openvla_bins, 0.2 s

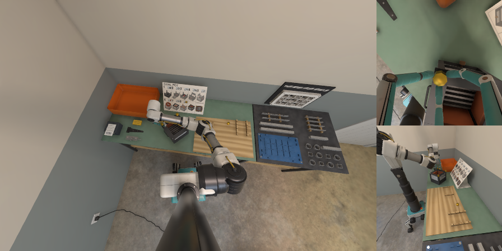R -232 -13 1114, 0 39 92, 95 -29 12, 28, tips 0 -19 199, 18 13 200, -17 9 200. Base. Camera 1975, 0 -39 -92

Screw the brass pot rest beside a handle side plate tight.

128 128 128 129 128 129 44 128 126 128 130 129 128 126 129 128 128 128 128
